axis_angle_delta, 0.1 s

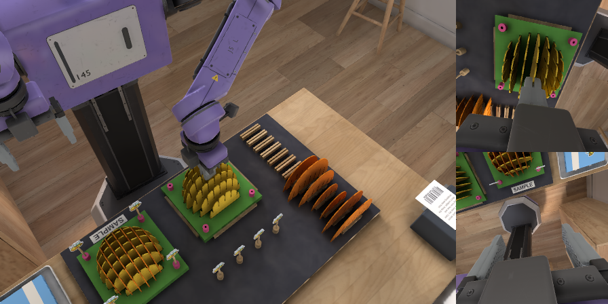R 340 -200 302, 0 0 -100, 0 -100 0, 94. L 456 66 133, 0 3 -100, -99 -10 0, 1. Base. Camera 849 -136 847, -47 31 -82, 56 83 -1

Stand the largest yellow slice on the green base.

right position: 0.0 0.0 0.0
left position: 0.0 0.3 -0.5; rotation: -0.98 -0.21 -0.01 1.4; gripper: 0.0
base: 0.0 0.0 0.0
